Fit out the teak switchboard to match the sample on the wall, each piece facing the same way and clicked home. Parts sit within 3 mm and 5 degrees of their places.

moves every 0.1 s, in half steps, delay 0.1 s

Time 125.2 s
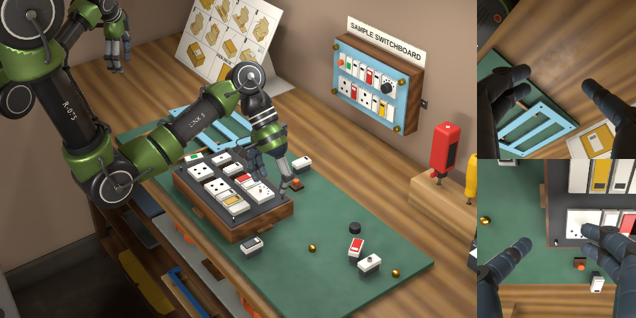C535 R508717532500600502443499582053t500464646i512534646m488535646e428679498 L407707665500600500523500597056t500537646i512464646m488464647e354682584

R637498400499594497500
R634504398501592498500
R629526402500590500500
R618550405500586500500
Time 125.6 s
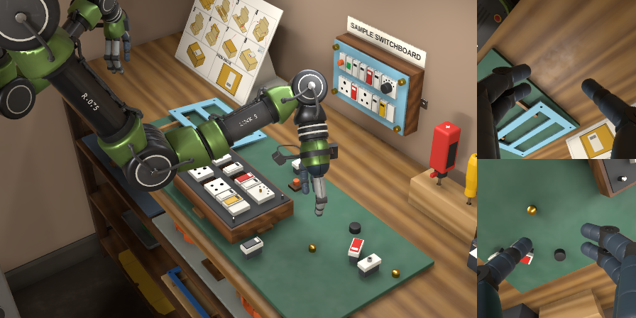C535 R531717516502600502493498600053t500464646i512534646m488535646e449672501 L407707665500600500523500597056t500537646i512464646m488464647e354682584

R588560424499570502500
R555554444498548503500
R523536470498526503500
hold
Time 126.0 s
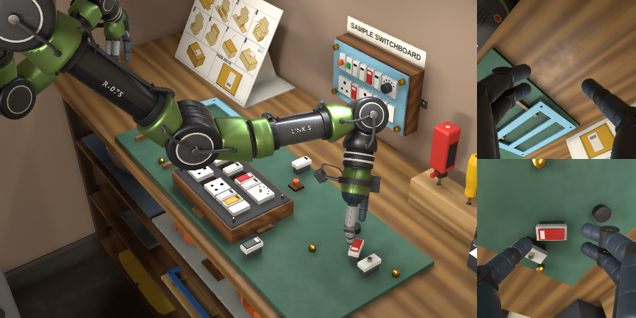C535 R548727502500600501537499593053t500464646i512534646m488535646e472658499 L407707665500600500523500597056t500537646i512464646m488464647e353682584

hold
hold
R498498499
hold
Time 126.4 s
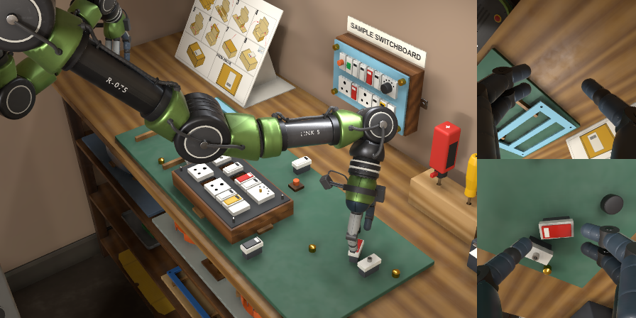C535 R549728501500600500540500592053t500464646i512534646m488535646e472657499 L407707665500600500523500597056t500537646i512464646m488464647e353682584

R498502499
R496510500
R495520501501502498500
R495536501
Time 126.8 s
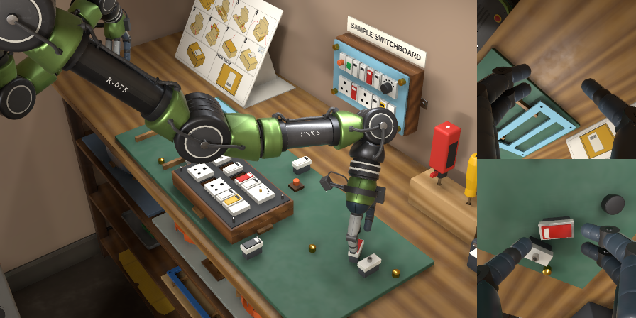C535 R549730501500600500540500592053t500464646i512534646m488535646e472657499 L407707665500600500523500597056t500537646i512464646m488464647e353682584

R496538500
R496530500
R497516498t500505500i500495501m500495501
R498508499
